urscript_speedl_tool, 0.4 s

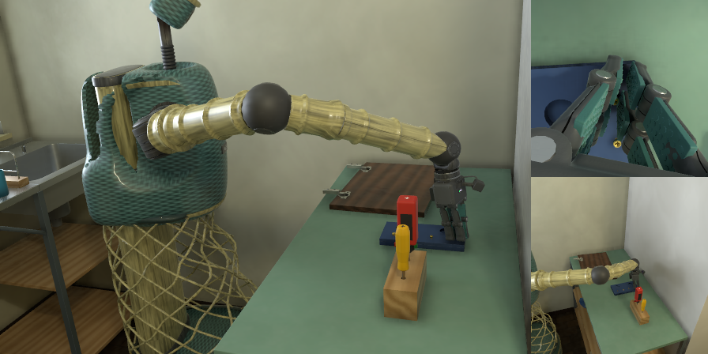R 443 658 1330, 13 98 -12, -66 0 -75, 8. Base. Camera 702, -3 32 95, 100 9 0

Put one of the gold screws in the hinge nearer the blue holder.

speedl(in_tool([0.004, -0.002, -0.031, 0.00, 0.00, 0.00]), a=5)
rq_move(242)
set_base([0.000, 0.000, 0.000])
